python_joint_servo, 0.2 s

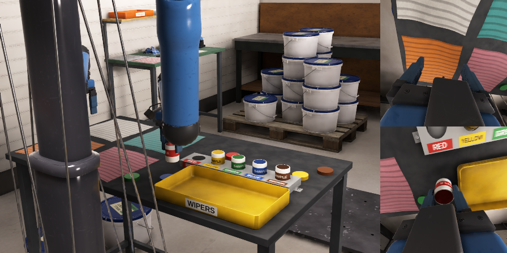R joints -44 1 106 0 -107 44, 337 33 958, 0 0 -100, 1 -100 0, 45. L joints 45 21 87 0 -108 -45, 420 550 997, 0 0 -100, 0 -100 0, 94. Torso joints 821. Base. Camera -801 -908 1485, 76 58 -30, 60 -80 -3
right.servo_j([-0.767, 0.016, 1.854, 0.006, -1.871, 0.761])
right.gripper.move(0.045)
left.servo_j([0.778, 0.362, 1.519, 0.000, -1.881, -0.778])
left.gripper.move(0.094)
torso.move(0.821)
base.move(0.000, 0.000, 0.000)

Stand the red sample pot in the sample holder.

right.servo_j([-0.693, 0.087, 1.768, 0.001, -1.854, 0.687])
right.gripper.move(0.035)
left.servo_j([0.778, 0.363, 1.518, 0.000, -1.880, -0.778])
